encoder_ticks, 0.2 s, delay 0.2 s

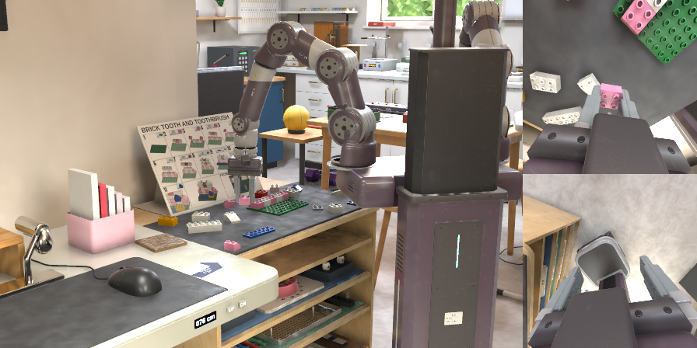R joints 10 -2 34 122 0 25 10, 313 -232 856, 0 0 -100, -33 -95 0, 94. L joints 51 17 35 106 -3 21 -67, 263 447 794, -1 2 -100, -31 -95 -1, 31. Torso joints 613. Base. Camera -1666 718 1319, 96 -16 -23, -16 -99 0
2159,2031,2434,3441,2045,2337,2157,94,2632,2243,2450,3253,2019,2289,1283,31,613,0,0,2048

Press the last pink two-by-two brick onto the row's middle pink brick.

2159,2031,2434,3440,2047,2337,2154,94,2403,2306,2422,3176,2046,2332,1249,20,613,0,0,2048
